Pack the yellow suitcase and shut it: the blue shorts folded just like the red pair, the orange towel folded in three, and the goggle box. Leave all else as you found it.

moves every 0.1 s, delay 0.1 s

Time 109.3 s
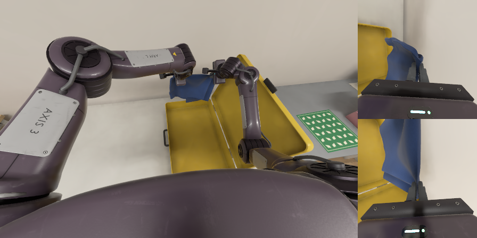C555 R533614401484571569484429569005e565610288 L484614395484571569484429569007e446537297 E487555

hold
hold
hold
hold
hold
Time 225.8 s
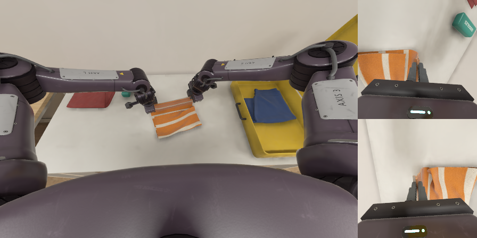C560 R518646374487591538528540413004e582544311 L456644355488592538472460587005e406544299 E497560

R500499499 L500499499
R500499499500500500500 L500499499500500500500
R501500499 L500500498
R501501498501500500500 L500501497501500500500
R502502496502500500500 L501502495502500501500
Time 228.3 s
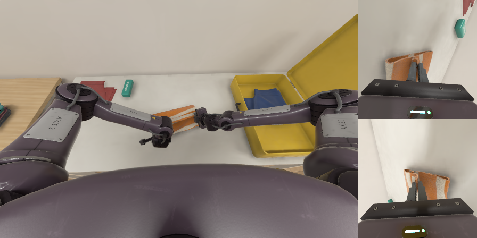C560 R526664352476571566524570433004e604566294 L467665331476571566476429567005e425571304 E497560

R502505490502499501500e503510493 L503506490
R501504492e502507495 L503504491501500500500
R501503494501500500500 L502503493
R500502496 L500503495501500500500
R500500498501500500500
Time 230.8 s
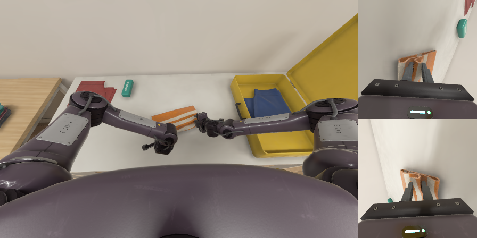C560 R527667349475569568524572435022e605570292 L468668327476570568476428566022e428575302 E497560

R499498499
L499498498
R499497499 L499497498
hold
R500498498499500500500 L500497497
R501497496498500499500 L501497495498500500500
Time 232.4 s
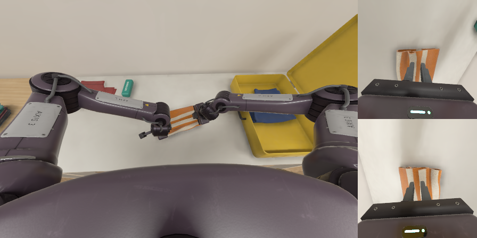C560 R523658349485591540531542415016e599563299 L471658329485591539469458585016e416559304 E497560

R489496506487500495500 L503496511487500495500e492493498
R489497506487500495500 L503497511487500495500e496495499
R489500506487500495500 L503500510488500495500
R488504506488500495500 L503503511488500495500
R487507506488500495500 L503507511487500496500
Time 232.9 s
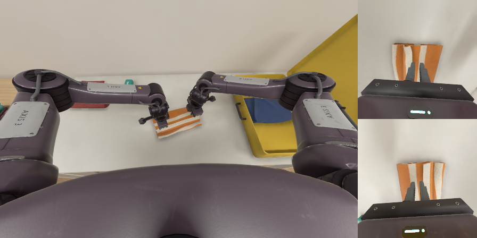C560 R517658353494599516534517407011e582562309 L473658335494599516466483593011e414557303 E497560

R488509505487500495497 L503510510487500496497
R491511504487500496500 L502512508488500495500
R493512502489500496500 L502512506489500495500
R496513500493500497500 L502512502492500497500
R499513499 L501512500
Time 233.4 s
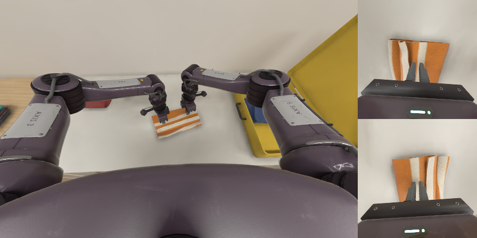C560 R513664355502600494534494406007e561565313 L475665340502600494466507594006e421562304 E497560

R502512498 L501512498
R502511497500500500500 L501511498
R501509498 L501508498
R501507499 L500506498
R500504498
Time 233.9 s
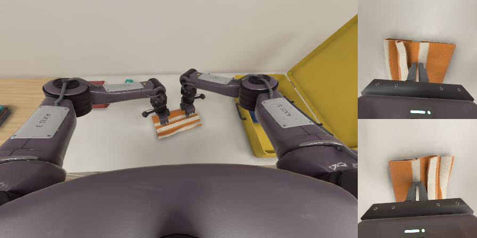C560 R513670355502600494534493406007e558568312 L475670339502600494466507594006e422565304 E497560

R500501498500500500497 L500501499
hold
hold
R500500499500500500509
hold
hold
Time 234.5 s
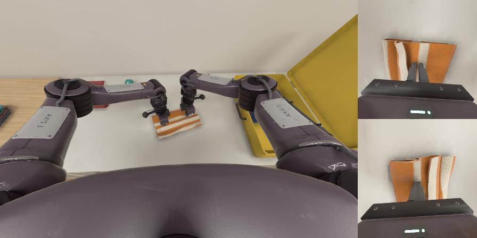C560 R513670355502600494534493406000e558568312 L475671339502600494466507594006e422565304 E497560

hold
hold
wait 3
R501501498 L500501498
L500504498
L500505499
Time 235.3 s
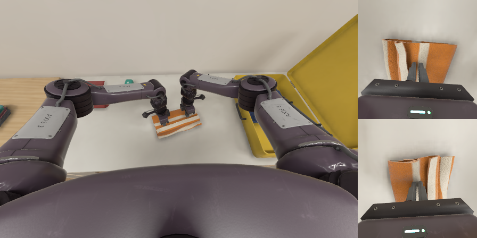C560 R513671355502600494534493406006e558569312 L475672339502600494466506594006e423566304 E497560

hold
hold
R500501499500500500507 L500502498500500500506
R501501497 L500501497
R502501496500500500513 L501501496500500500512
R502500495 L501501495
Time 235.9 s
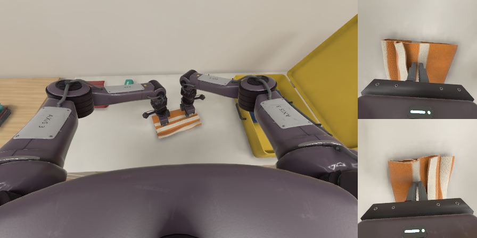C560 R513671354502600494534493406016e559569312 L475672339502600494466506594006e423566304 E497560

R502500495500500500507 L502501494499500500519
R502501495 L501501495
R502501496500500500507 L501501496500500500507
R502501495 L501501495
R502500495500500500506 L501501495500499500507
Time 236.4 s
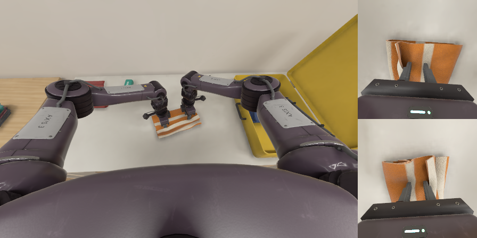C560 R514671353502600494534494406033e561569312 L476672337502600494466507594032e422566304 E497560

R502501494 L501501494
R502501495500500500507 L501501495500500500507
R502500494 L501501494
R502500495499500500506 L501501495500500500506
R502501495 L501501494
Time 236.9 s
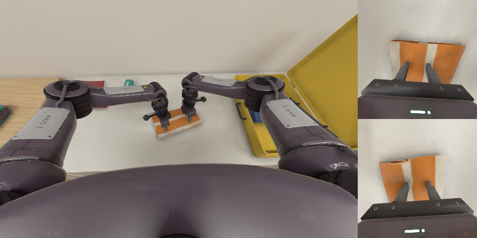C560 R515670351502600495535494406051e564569312 L477672335502600494466506594050e421566304 E497560

R502501495499500500507 L501501495499500500507
R503500494 L501502494
R502500494500501500506 L501501495500500500507
R502501494 L501501494
R502501495499500499506 L501501495499500500506
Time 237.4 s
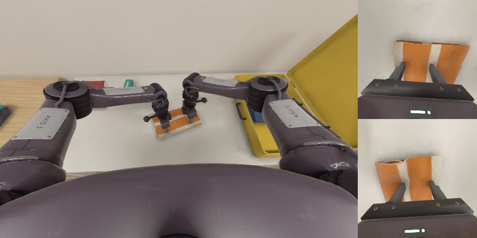C560 R515670349502600495534494406065e566569312 L477671334502600495466506594065e421566303 E497560

R502501495 L501501495
R502500495500500500507 L501501495499500500507
R503500494 L501502494
R503501495499500500506 L501501495500500499507
R502501495 L501501494
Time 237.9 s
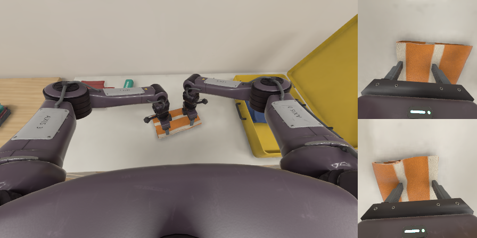C560 R516670347502600495534494406083e568569311 L478672332502600494466506594083e420567303 E497560

R502500495 L501501495
L501502496499499500497
hold
L500501497499500500509
hold
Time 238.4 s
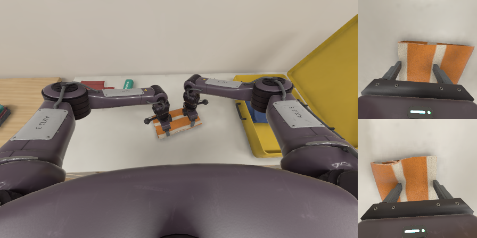C560 R516670346502600495534494406084e569569311 L478671331502600495465506594084e420567303 E497560

hold
L500501497
hold
hold
hold
R501498498 L500499498
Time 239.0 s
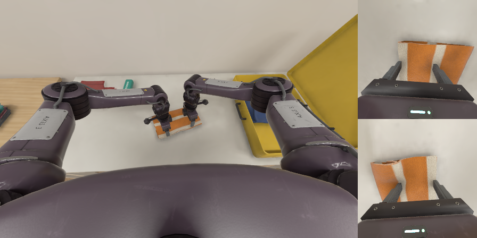C560 R516670346502600495534494406084e569569311 L478671331502600495465506594084e420567303 E497560

R501495498499500500497 L500496498499500500497
R501492498500500500496 L500493498499500500496
R501489498500500500507 L500490498499500500507
R500490499 L499490499500501500500
R499492500501500500500 L498493501
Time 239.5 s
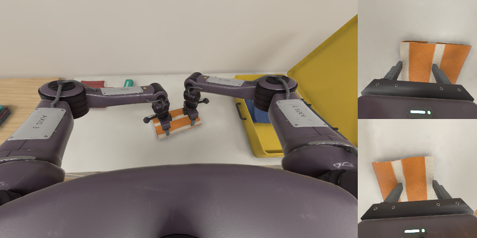C560 R516666346502600494534494406080e570567311 L478668330502600494466507594080e419565303 E497560

R499495503502500500500 L497496505502500501500
R499497506502500500497 L496497509503500501500
R498498508502500501500 L494498512502500501497
R497498509502501501495 L493498512502500501495
R498499507502501501500 L496499509502501501500
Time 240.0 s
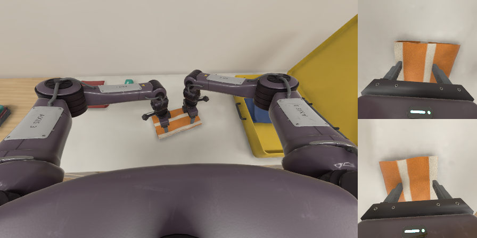C560 R515665349501600498533497406076e570566312 L476666335501600497466503594075e419564303 E497560

R499500503 L497501505
R499504501501500500500 L499503502501500500500
R499508500 L500506500
R500511499 L500509499
R500511499 L500510499
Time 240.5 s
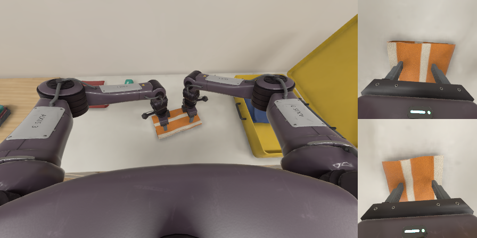C560 R515668351500600499533499406076e568568311 L475669337500600499467501594076e420565303 E497560

R500509499 L500508499
R500506499 L501505499
R500503499 L500503499
R500502499
hold
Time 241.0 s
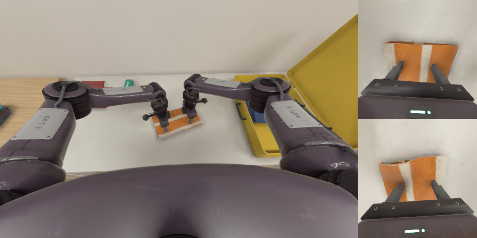C560 R515671352500600499533499406075e567569312 L475672338500600499467501594075e420566304 E497560

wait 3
L500502499
hold
R500502499
L500502499
hold
hold
R500501499500500500490 L500502499500500500490
R500501499500500500490 L500502499500500500490
R500502499499500500490 L500502499500500500490
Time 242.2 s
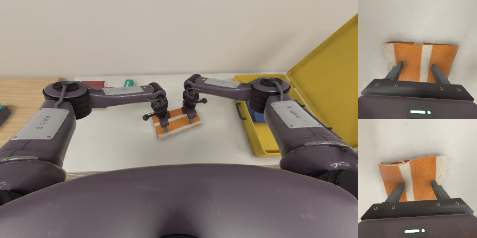C560 R515671352500600500533500406072e567569312 L475672338500600499467501594075e421567304 E497560

R501502498499500500496
R501501497 L500502498
hold
R501502497499499499494 L500502498500500500493
R501502498
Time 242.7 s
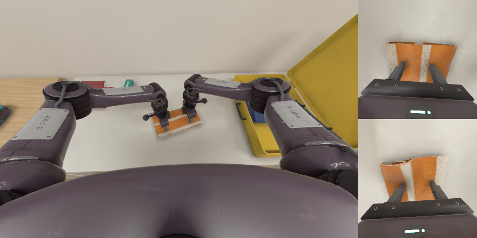C560 R515671352500600500533500406068e567569311 L475672338500600499467501594059e421566304 E497560

hold
hold
hold
hold
R501502497499500500491 L500503499499500500492
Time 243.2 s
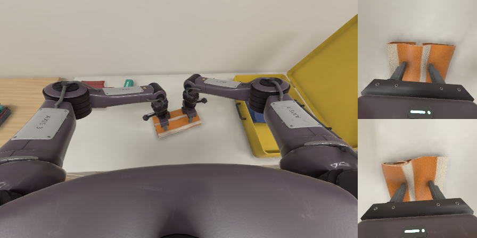C560 R515671352500600500534500406060e567569311 L475672338500600499467501594059e421567303 E497560

hold
L500502498
hold
hold
hold
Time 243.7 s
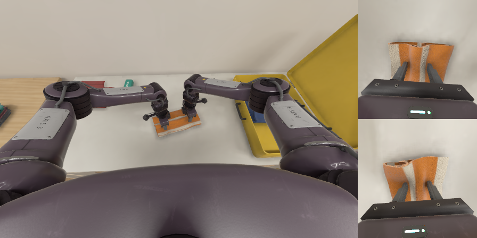C560 R515671352500600500534500406052e567569311 L475672338500600499467501594052e421567304 E497560

R501502498499500500493 L499502499500500500492
hold
R501501497499500499493
hold
R501502497
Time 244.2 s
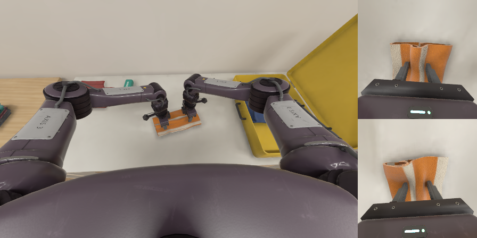C560 R515671352500600500534500406045e567569311 L475672338500600499467501594044e421567304 E497560

hold
R501502498500500500490 L500503498500500500492
R501502498500500500490
L499502498
hold
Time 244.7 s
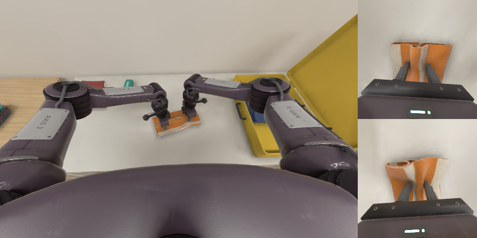C560 R515671352500600500534500406036e567569311 L475672338500600499467501594039e421567304 E497560

hold
hold
R502503497499500500493 L499503499500499500490
L499503499500499500490
R501502498
